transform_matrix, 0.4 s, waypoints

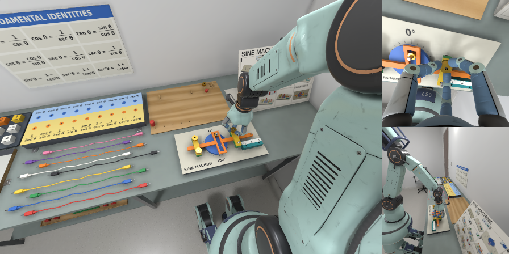R 348 -72 69, 0 -1 -100, -32 -95 0, 18, tips 0 -16 145, 18 5 146, -12 11 145. Base. Camera 44 194 635, 53 -13 -84, -24 -97 0
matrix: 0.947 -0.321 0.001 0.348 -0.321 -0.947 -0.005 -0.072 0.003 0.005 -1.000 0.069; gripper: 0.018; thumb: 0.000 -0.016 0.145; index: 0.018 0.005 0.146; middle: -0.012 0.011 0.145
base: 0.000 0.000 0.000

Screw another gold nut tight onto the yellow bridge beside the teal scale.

matrix: 0.849 -0.528 0.006 0.350 -0.528 -0.849 -0.008 -0.072 0.009 0.004 -1.000 0.070; gripper: 0.003; thumb: 0.000 -0.007 0.141; index: 0.000 0.006 0.138; middle: -0.004 -0.003 0.138
